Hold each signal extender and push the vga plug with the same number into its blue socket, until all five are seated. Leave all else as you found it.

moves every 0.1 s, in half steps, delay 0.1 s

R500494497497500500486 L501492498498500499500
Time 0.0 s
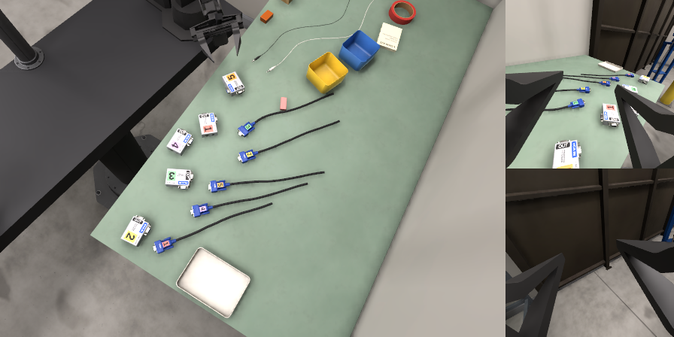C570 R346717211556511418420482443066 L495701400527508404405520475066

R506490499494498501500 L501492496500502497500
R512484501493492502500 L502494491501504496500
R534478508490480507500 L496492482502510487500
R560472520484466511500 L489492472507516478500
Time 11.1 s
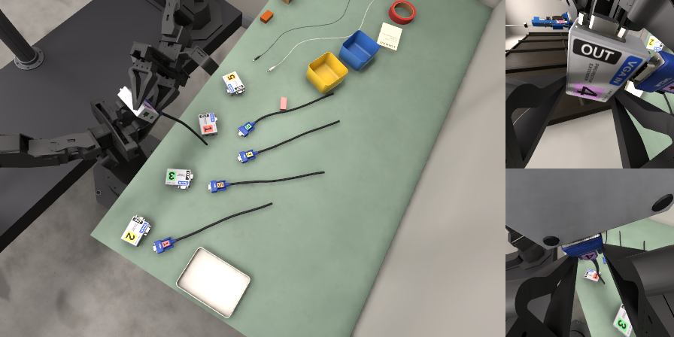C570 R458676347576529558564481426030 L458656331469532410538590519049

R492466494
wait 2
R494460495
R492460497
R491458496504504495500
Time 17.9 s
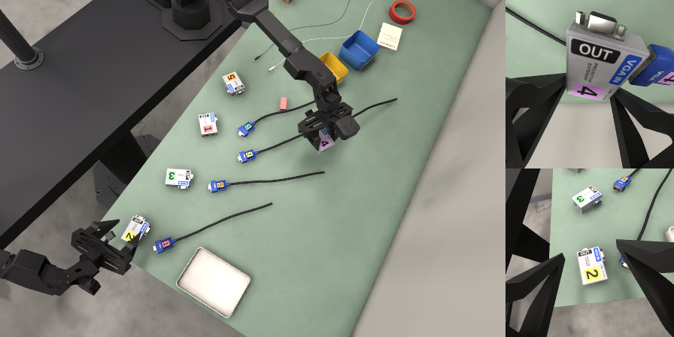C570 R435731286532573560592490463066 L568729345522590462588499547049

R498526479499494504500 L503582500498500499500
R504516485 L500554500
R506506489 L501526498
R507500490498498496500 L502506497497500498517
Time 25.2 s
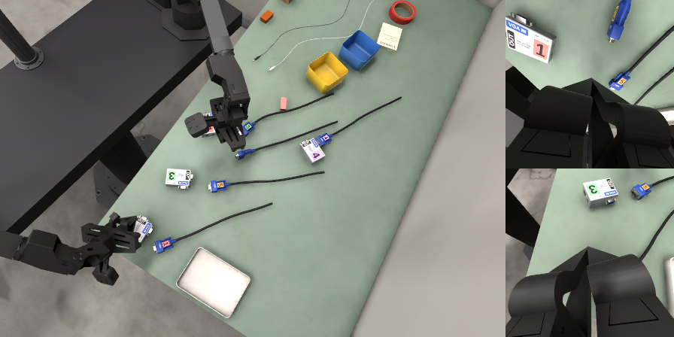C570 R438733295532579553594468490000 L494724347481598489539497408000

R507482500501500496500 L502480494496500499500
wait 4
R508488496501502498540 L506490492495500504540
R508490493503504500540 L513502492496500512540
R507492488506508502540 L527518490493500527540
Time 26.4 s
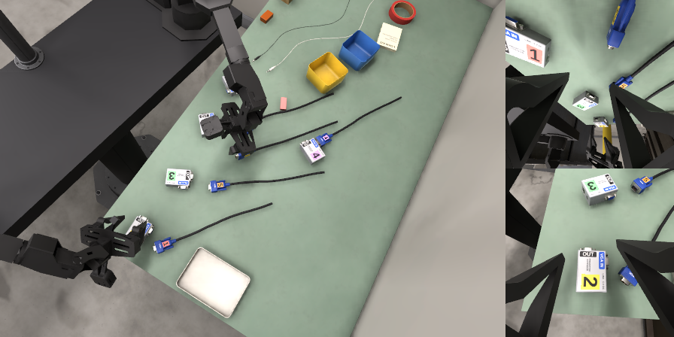C570 R437735292531578554595475482066 L500732346459590486537502407052

R501498456520526517500 L558528486473494540500
R500502460518524516500 L535524483478496526500
R501502466515520514500 L516520482484498515500
R502502477511514508500 L504510481
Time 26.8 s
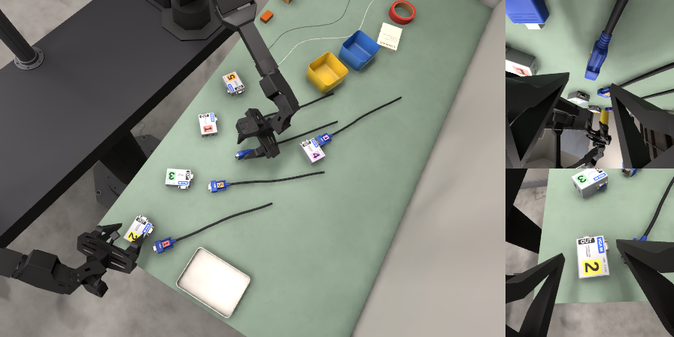C570 R435737286530576558594489467066 L509739346442577475540500408052

R506500485509510504500 L500500480495500504500
L505492476
R510492493 L507488473
R510488493500504497500 L510484470
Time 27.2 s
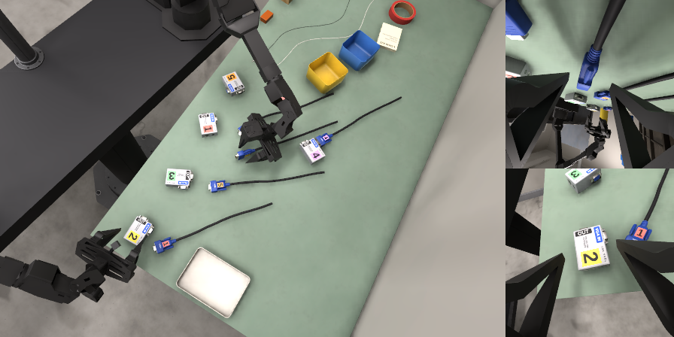C570 R434739284529575560592494462066 L509742344440575474540500408052

R510488493 L512482467
L512482467
L511482471
L509484474495502496500
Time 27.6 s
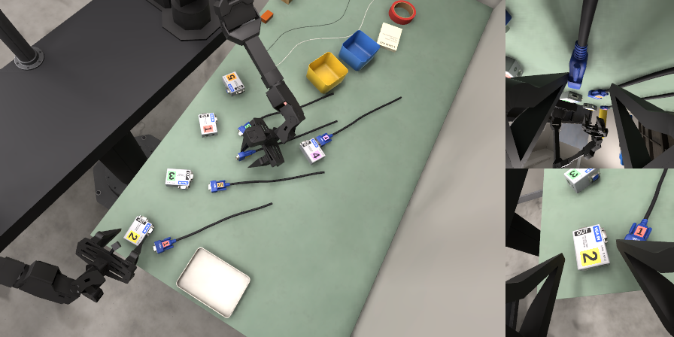C570 R435739283529575560592495462066 L511742340440575474540500408052

L508484479
L506484482
hold
hold
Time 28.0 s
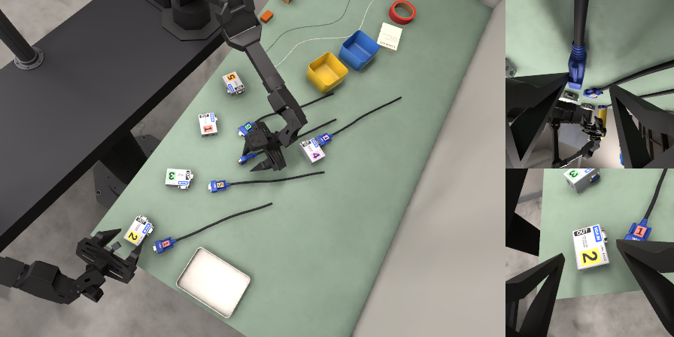C570 R435739283529575560592495462066 L512742338440575473540499408052

hold
hold
R507498500500500497500 L500478490
R505510506 L502472487
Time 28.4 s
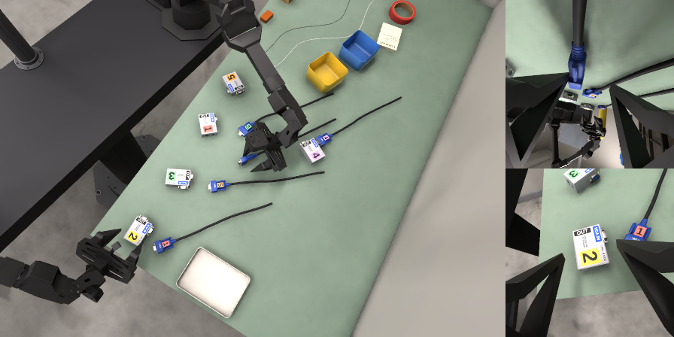C570 R435739283529575560592495462066 L513742338440575473540499408052

R504528511500498497500 L503470482
R506540515 L503470480
R507546518 L504472475
R509542514 L504472475
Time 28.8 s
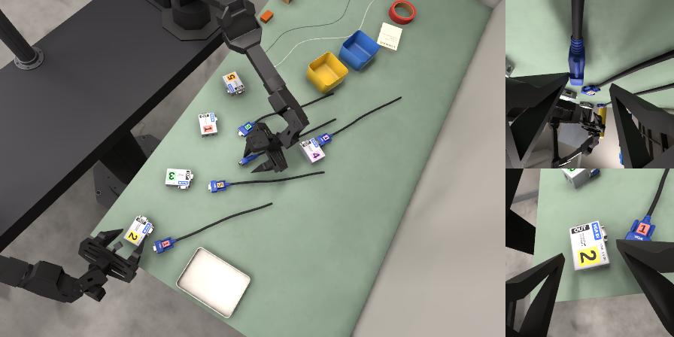C570 R435744284529575560593494463066 L513740336440575473540499408052

R510528510 L505476474
R511514506500500497460 L507478478
R510502503500500497460
R512494501498500496460 L502478487
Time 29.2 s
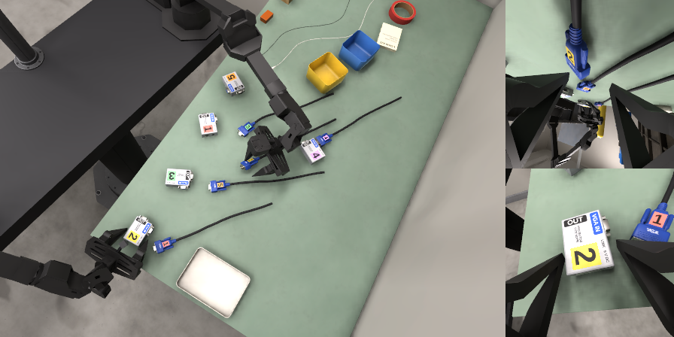C570 R435750286528575560593495463051 L514740333440575474540500408052

R512494501498500496490
R512494501498500496490
R512492501500500497490
hold
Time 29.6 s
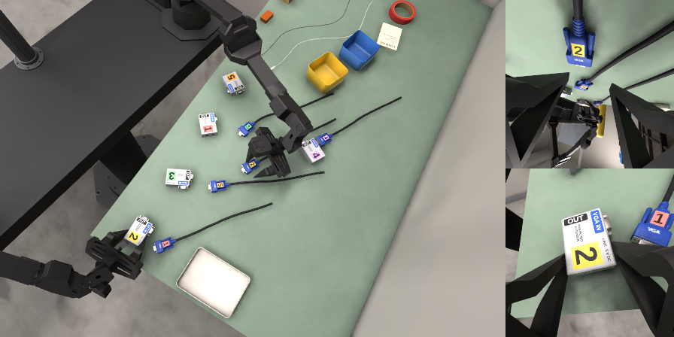C570 R435750286529575560593495462049 L515739332440576473540498408052

hold
hold
L504468495496498499500
L510452493492496497500
L515448494491492498500
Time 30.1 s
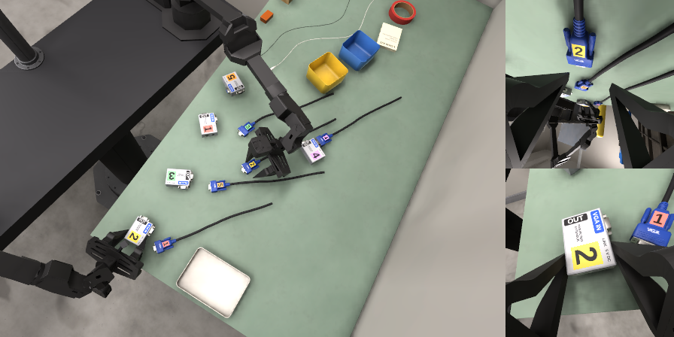C570 R436750286529575560592495462049 L515739332440576473540499408052

L520450500491488498500
L522454511491486498500
L520460520492484497500
L512474524492486497500
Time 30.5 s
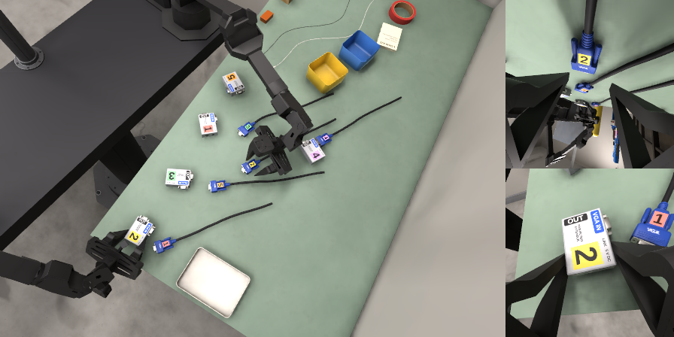C570 R436750286529575560592495462049 L517739334441575469546499411052

L506490522494488495500
L498510513495492496500
L493524502497496498500
L494516495496498499500
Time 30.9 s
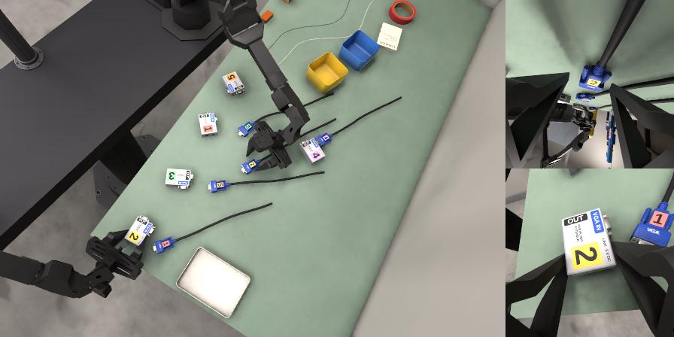C570 R436750286529575560592495462049 L516746339443576468550501413052

L496502489494498498460
L496496489496500499460
L496496492497500500460
hold
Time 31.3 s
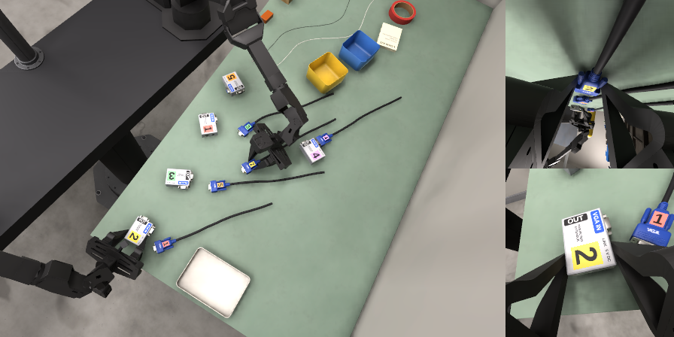C570 R436750286529575560592495462049 L516747338443575466551500414030

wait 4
L501468488495500496500
R510490500498500496500 L506442485494500495500
R514476501498500493500 L505420484492500494500
R517458500497498490500 L499398484493502492500
R520438503496496489500 L482380487496502485500
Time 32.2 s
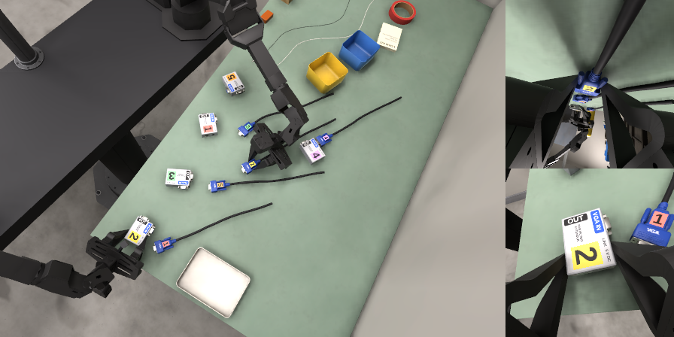C570 R436750286529575560592495462049 L516746338443575467551501414030

R522418507494494485500 L461368489504502475500
R526400519487488478500 L432370491511502461500
R525392531478478469500 L404382496517502448500
R527394547468468459500 L384392501515502434500
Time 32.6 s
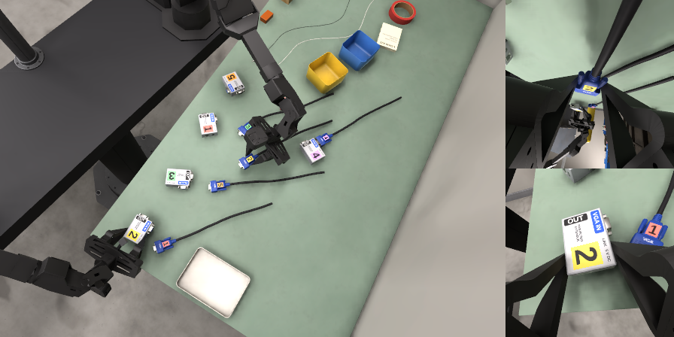C570 R436745287529576559593492465049 L512734339450582472552502415030

R528400563459456447500 L378396509509504424500
R530408577453450443500 L384396516498506419500
R531412585451446439500 L392392522486508418500
R531414593451446436500 L398390524475512419500
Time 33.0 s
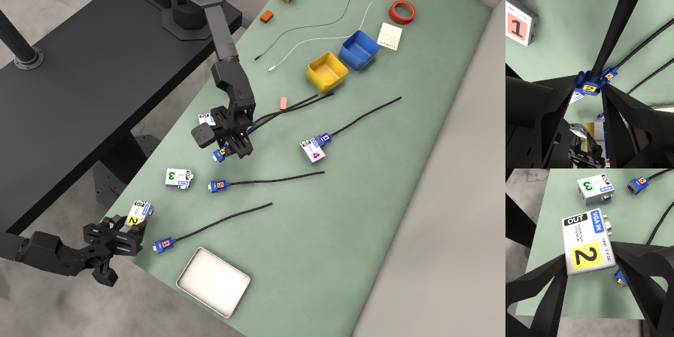C570 R440733295534579551594466490049 L493723340483597482550493414030

R527412595451444436500 L396386522465518424500
R523412597451444436500 L390390520459526432500
R520412597454446438500 L388398516454530441500
R524414595460452440500 L397418508455532454500
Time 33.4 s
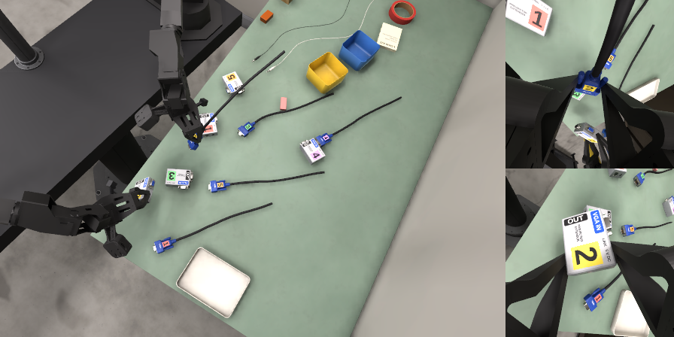C570 R444723312546579540572440536049 L473710345525591468532461414030

R529422589468460446500 L413442500461530466500
R529446571475470459500 L440474490472524477500
R528466553483480472500 L462498484484516485500
R527474535 L480498480
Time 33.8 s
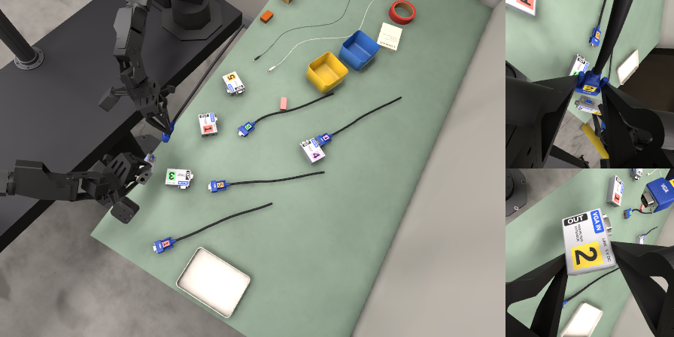C570 R446718325554575538548436560049 L460706345534580450512444418030

R523482520 L490496480
R520482510 L496492485496502499500
hold
hold
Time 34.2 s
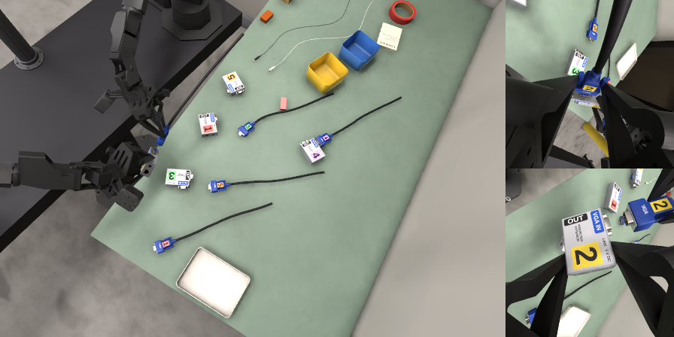C570 R448718329556574537542436564049 L457707344535577447508442419030

hold
hold
hold
hold
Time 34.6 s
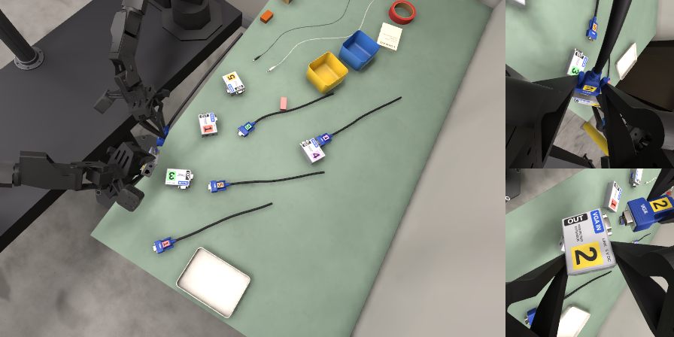C570 R449718329556574537542436564049 L457707344535577447507441419030

hold
R511478506502500494500 L495484484493502500500
L491488478
L487494473492504497500
L483498472
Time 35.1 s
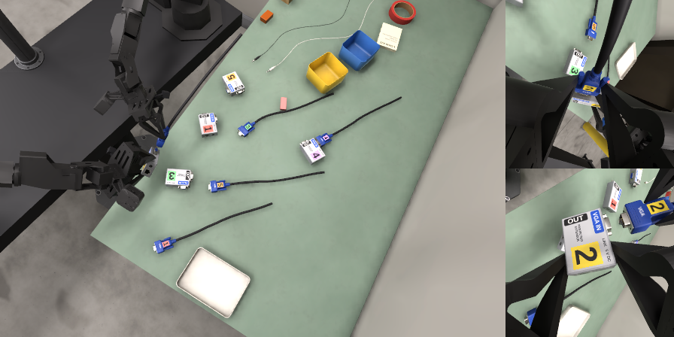C570 R449718329556574537542436564049 L457708343535577447507441420030

L484496475
hold
L491484486
hold
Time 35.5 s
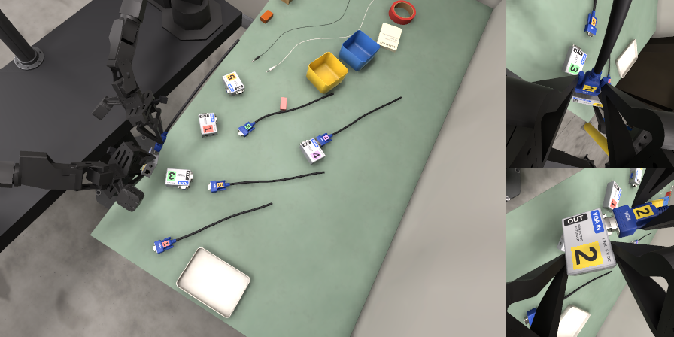C570 R449718329556574537542436565049 L456710341536576446505441420030

hold
L494474491492500504500
L495468494491500506500
L496468495
L495468496491500506500
hold
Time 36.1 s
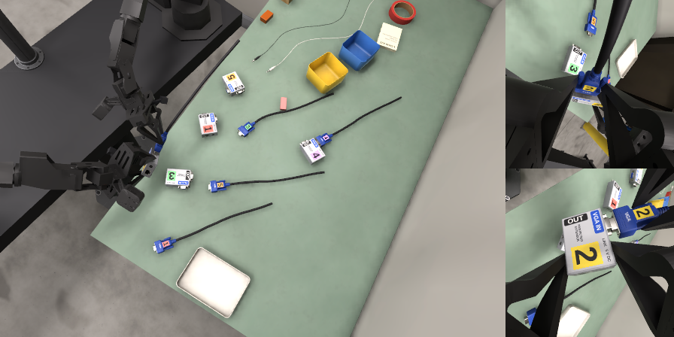C570 R449718328556574537542436565049 L456710340535576446506440420030

hold
L497466500
L500466503
L502464504492500504500
L502464504
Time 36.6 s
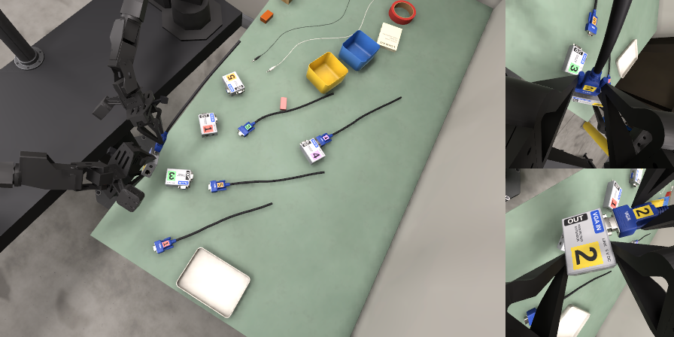C570 R449718328556574537542436565049 L456710341535577446507441420030

hold
L503464500490500503500
L503464500
hold
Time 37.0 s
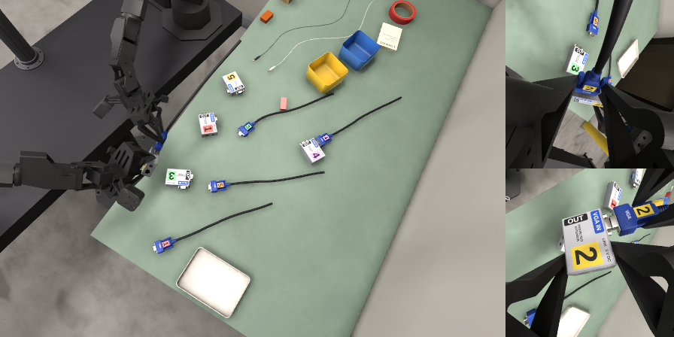C570 R449718329556574537541436565049 L456710341534577446507440420030

R511476506 L501464498
R510470513503500492500 L492468497492502504500
R511462526504498491500 L481472496492504504500
R511448543507496488500 L462478494494508505500
R507434560509492484500 L442482494495512504500
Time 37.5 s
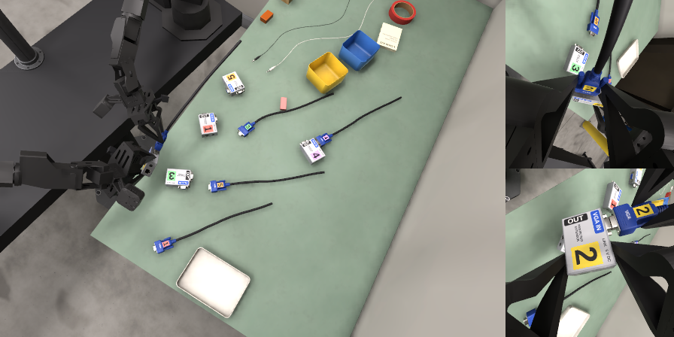C570 R449718329556574538541436565049 L456710342534577446508441420030

R506420579512490481500 L422490494496516505500
R504406595514490481500 L405496497495518506500
R503398607517490480500 L394500496497522508500
R500392614518488479500 L384504496496522509500
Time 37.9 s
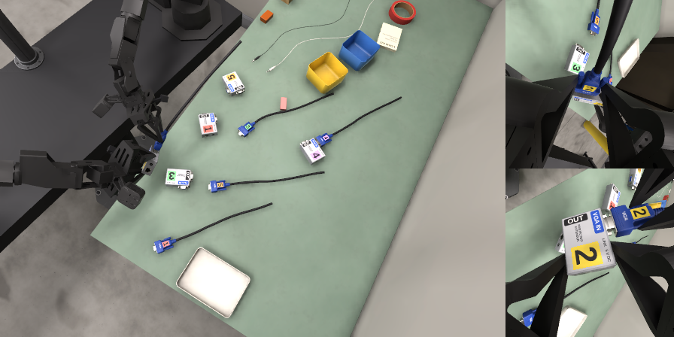C570 R449717330556573538539436566049 L455710342534577446507441420030

R498392616 L382504497
R497398608 L391502496
R502416581515494484500 L418494494495516506500
R504438548511498488500 L452484491493510502500
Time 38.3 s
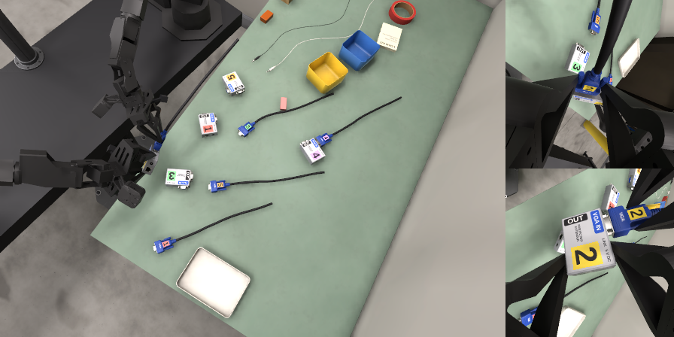C570 R449717330557573538538436567049 L455711342533578446508441420030

R505462514506504495500 L487476490493504500500
R507484480503508500500 L517468490492496497500
R507494468500508500500 L532464491492494497500
R507496460497506500500 L537462490
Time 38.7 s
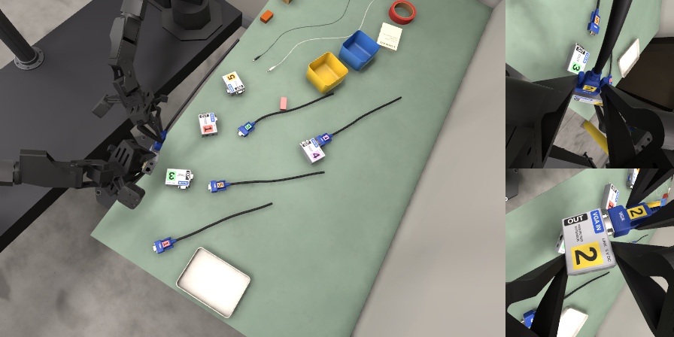C570 R449717330557573538541435564049 L455710342534577446507441420030

R507488473498502496500 L523466490493496500500
R508480486499500494500 L510468490493498500500
R510478490 L506470489
R509478492
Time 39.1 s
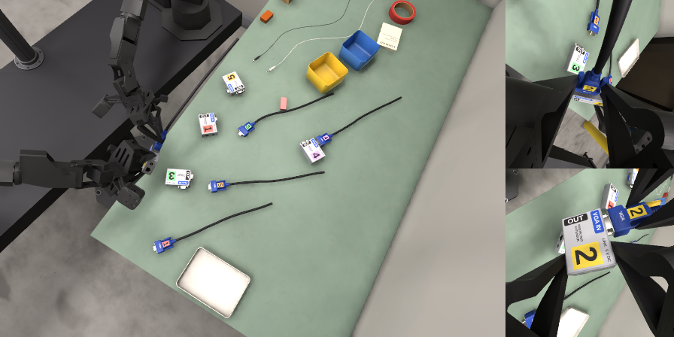C570 R449717330557573538541435564049 L455710342534577446507441420030

hold
hold
L499480494494500501500
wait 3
L499480494494500501514
hold
hold
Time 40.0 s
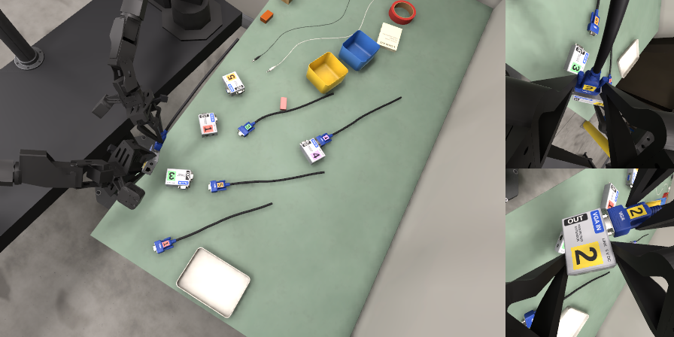C570 R449717329557573538541435564049 L455710342534577446507441420044

hold
L499474494
L496462495492500501500
L492452494490500503500
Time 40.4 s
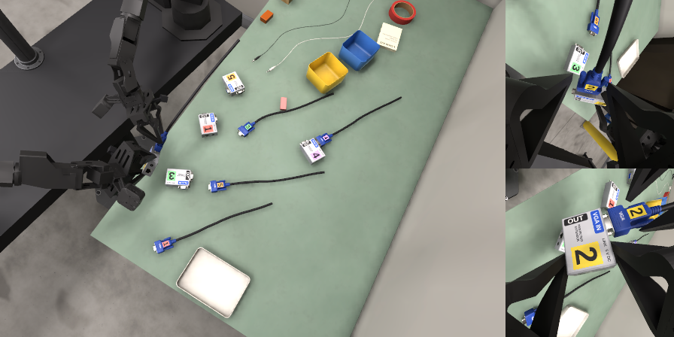C570 R449717329557573538541435564049 L455710342534577446507441420044

L485446496
R507474500504500495500 L480442503
R509466502507502498500 L477440510491504498500
R509462494512506504500 L478442519490506493500
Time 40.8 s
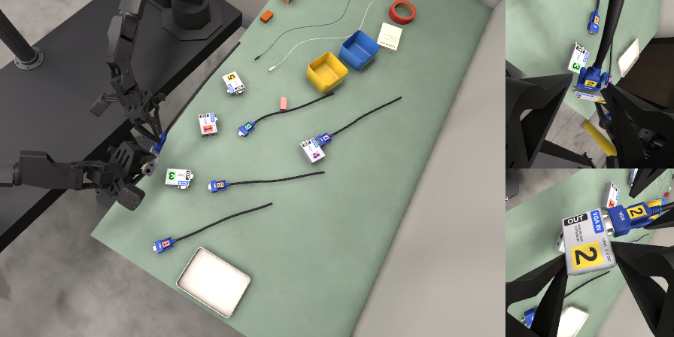C570 R449717329556574538541435564049 L453708343534577446507441420044

R507464478518510516500 L484444521491510486500
R501468456525516531500 L496452525491516478500
R487468430530520547500 L516460525491522471500
R474468414535524561500 L536468525490526463500
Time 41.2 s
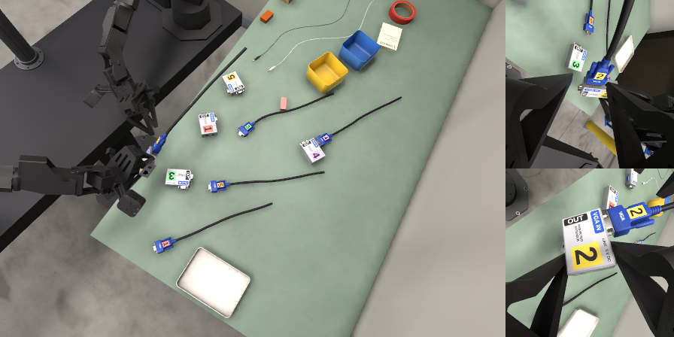C570 R448716326548577542553436556049 L452705346537573443497440420044

R464464404537524567500 L550478523492534457500
R457464401536524572500 L558490523495538454500
R447468403534524575500 L562500524497542453500
R445476409531522573500 L564506525502544454500
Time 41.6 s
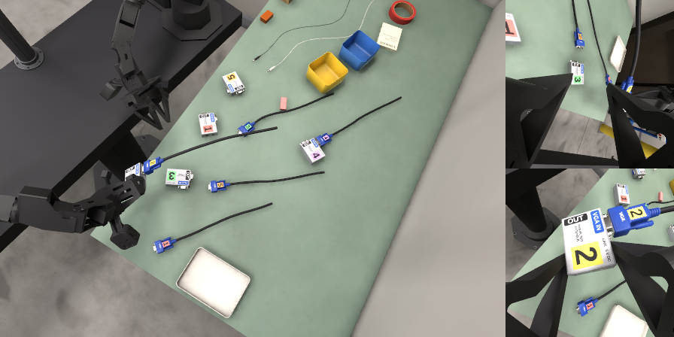C570 R441714311523582553583455534049 L459706350542564436469443424044

R446494418527518567500 L560512527505546454500
R455522429523514557500 L556518529509546454522
R470562450517510540500 L552526531514546458500
R485596469513506527500 L549536534517546460500
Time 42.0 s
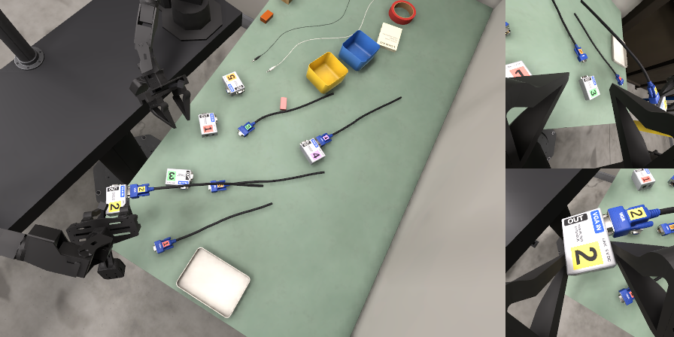C570 R431718296495577564598490519049 L470713355540557429435463434066

R497618488508502513500 L547552540523546465500
R497626500 L545564543527544467500
R496616505502500501500 L541566543529542471500
R495596506 L536564542528540476500
